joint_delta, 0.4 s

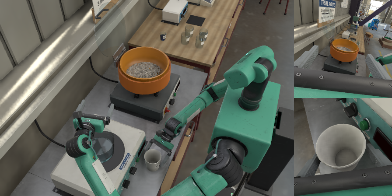R joints 25 28 -68 114 -144 43 -4, 412 88 65, 23 77 -60, 96 -28 0, 104. L joints 52 46 -18 100 -59 66 -38, 610 217 558, 21 -97 -9, -98 -21 1, 110. Torso joints 783. Camera 123 825 1438, 27 -61 -74, -92 -40 -1

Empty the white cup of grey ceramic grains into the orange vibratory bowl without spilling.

R516578524611532540531500 L501500500500500500501500 T499
